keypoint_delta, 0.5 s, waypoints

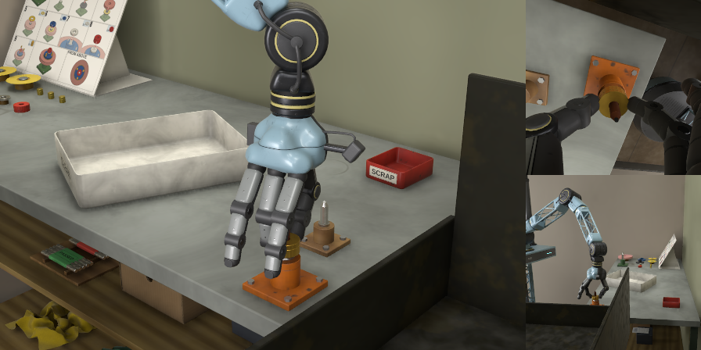R 28 516 982, -4 100 -8, -49 -9 -87, 33, tips 0 -29 175, 30 94 176, 0 28 178, -30 94 176. Camera 603, 0 40 92, 100 1 0

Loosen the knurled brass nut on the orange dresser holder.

R493499501481499490545502505t500516495i500498501m500473490r500498501
